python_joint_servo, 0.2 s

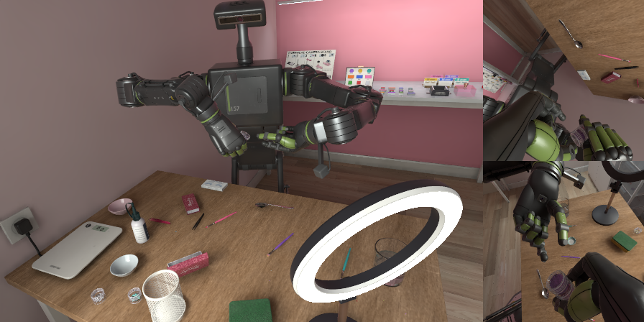R joints 102 25 -92 83 121 -74 33, 441 10 279, -65 16 -74, 67 58 -46, 2, tips 15 30 123, 17 48 123, 6 46 60, -10 43 56, -22 42 51. L joints 84 33 -77 63 -30 106 -36, 466 78 313, -26 -96 4, 72 -17 67, 26, tips 15 -19 124, 15 -75 126, 6 -44 74, -10 -40 66, -21 -39 59. Torso joints 373. Base. Camera 1202 111 621, -89 -12 -45, -10 99 -8
right.servo_j([1.774, 0.430, -1.601, 1.449, 2.118, -1.284, 0.581])
right.gripper.move(0.002)
right.move_thumb(0.015, 0.030, 0.123)
right.move_index(0.017, 0.048, 0.123)
right.move_middle(0.006, 0.046, 0.060)
right.move_ring(-0.010, 0.043, 0.056)
right.move_little(-0.022, 0.042, 0.051)
left.servo_j([1.469, 0.577, -1.342, 1.105, -0.519, 1.850, -0.633])
left.gripper.move(0.026)
left.move_thumb(0.015, -0.019, 0.124)
left.move_index(0.015, -0.075, 0.126)
left.move_middle(0.006, -0.044, 0.074)
left.move_ring(-0.010, -0.040, 0.066)
left.move_little(-0.021, -0.039, 0.059)
torso.move(0.373)
base.move(0.000, 0.000, 0.000)

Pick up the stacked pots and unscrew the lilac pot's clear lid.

right.servo_j([1.773, 0.430, -1.601, 1.449, 2.118, -1.283, 0.580])
right.gripper.move(0.000)
right.move_thumb(0.017, 0.056, 0.115)
right.move_index(0.021, 0.029, 0.114)
right.move_middle(0.006, 0.046, 0.062)
left.servo_j([1.391, 0.550, -1.321, 1.045, -0.432, 1.882, -0.677])
left.move_thumb(0.015, -0.018, 0.124)
left.move_index(0.015, -0.075, 0.125)
left.move_ring(-0.010, -0.041, 0.067)
left.move_little(-0.022, -0.039, 0.059)
